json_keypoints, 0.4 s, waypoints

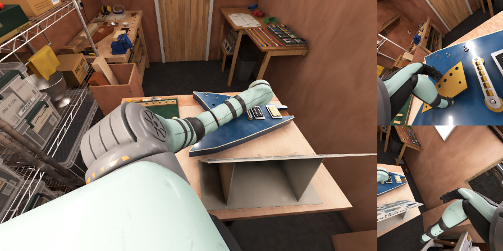R 340 38 574, 0 0 -100, 100 0 0, 81, tips 13 -10 103, 18 89 104, 3 90 105. L 489 448 69, -1 0 -100, 9 -100 0, 50, tips 13 -7 104, 20 -70 106, 5 -69 105. Base. Head 60 49. Camera 34 69 605, 32 57 -75, 87 -50 0
{"right": {"points": [340.3, 38.2, 693.6, 289.9, 38.0, 573.6, 390.5, 38.2, 573.5], "thumb": [12.6, -10.4, 103.3], "index": [17.8, 89.0, 104.3], "middle": [3.4, 89.6, 105.3]}, "left": {"points": [490.5, 447.7, 189.1, 492.1, 412.6, 69.1, 485.7, 482.6, 69.2], "thumb": [12.5, -6.9, 104.4], "index": [19.5, -70.0, 105.7], "middle": [5.5, -69.5, 105.3]}, "base": [0.0, 0.0, 0.000], "head": [1.052, 0.850]}

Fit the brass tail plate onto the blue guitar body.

{"right": {"points": [340.5, 38.6, 693.5, 289.9, 38.5, 573.7, 390.5, 38.6, 573.4], "thumb": [12.6, -10.3, 103.3]}, "left": {"points": [490.3, 447.7, 182.8, 491.6, 419.6, 62.9, 486.6, 475.1, 62.8], "thumb": [13.3, -15.9, 104.6], "index": [19.6, -66.2, 105.6], "middle": [5.3, -65.5, 104.8]}, "base": [-0.3, 0.4, 0.000], "head": [1.049, 0.849]}
